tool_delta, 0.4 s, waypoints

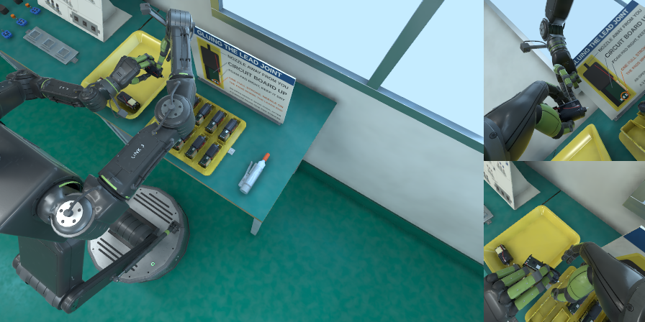R -275 807 691, -51 79 -34, 12 45 88, 63, tips 15 7 125, 23 85 125, 6 86 125, -10 40 66, -21 39 60. L -326 830 675, 47 60 64, -51 78 -36, 37, tips 15 -22 124, 24 -73 125, 7 -73 125, -10 -42 56, -22 -42 51. Base. Camera 1797, 0 93 36, 100 0 0

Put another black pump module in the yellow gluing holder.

R500500503500500500500t500500500i500500500m500500500r500500500l500500499 L503498500501499501485t502480495i499510498m499509497r500500500l500500500
